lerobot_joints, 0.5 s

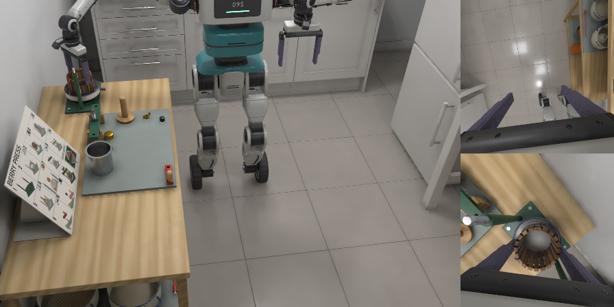R joints 50 120 -84 83 -65 64 9, 139 -715 117, 0 0 -100, -77 -63 0, 111. L joints 114 34 -92 83 -71 103 -129, 492 181 335, 0 0 -100, 0 -100 0, 128. Torso joints 385. Base. Camera 2146 -364 1354, -74 13 -66, 16 99 1
{"right_j1.pos": 50.0, "right_j2.pos": 120.1, "right_j3.pos": -84.3, "right_j4.pos": 83.5, "right_j5.pos": -65.4, "right_j6.pos": 63.8, "right_j7.pos": 9.4, "right_grip.pos": 86, "left_j1.pos": 114.1, "left_j2.pos": 33.7, "left_j3.pos": -92.2, "left_j4.pos": 83.4, "left_j5.pos": -71.1, "left_j6.pos": 103.2, "left_j7.pos": -128.5, "left_grip.pos": 100, "t1.pos": 384.5, "forward.pos": 0.0, "left.pos": 0.0, "turn_left.pos": 0.0}

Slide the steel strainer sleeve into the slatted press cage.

{"right_j1.pos": 49.8, "right_j2.pos": 120.4, "right_j3.pos": -83.8, "right_j4.pos": 83.7, "right_j5.pos": -65.5, "right_j6.pos": 64.1, "right_j7.pos": 9.5, "right_grip.pos": 98, "left_j1.pos": 114.1, "left_j2.pos": 33.7, "left_j3.pos": -92.2, "left_j4.pos": 83.4, "left_j5.pos": -71.1, "left_j6.pos": 103.2, "left_j7.pos": -128.5, "left_grip.pos": 100, "t1.pos": 384.5, "forward.pos": 0.0, "left.pos": 0.0, "turn_left.pos": 0.0}
